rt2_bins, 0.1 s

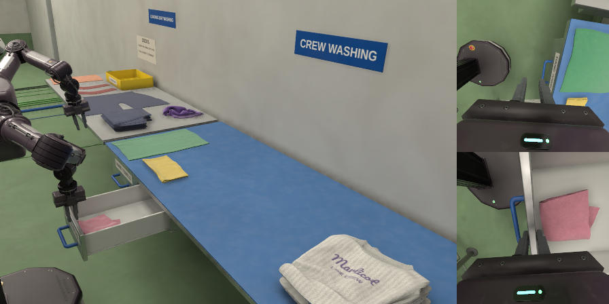R 233 -252 777, 0 1 -100, 100 -2 0, 16. L 417 193 991, 14 0 -99, 99 -2 14, 25. Base. Camera -20 -1670 1629, 53 75 -39, 82 -57 2

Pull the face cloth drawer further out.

0 127 128 128 128 128 128 227 128 128 128 128 128 128 197 128 128 128
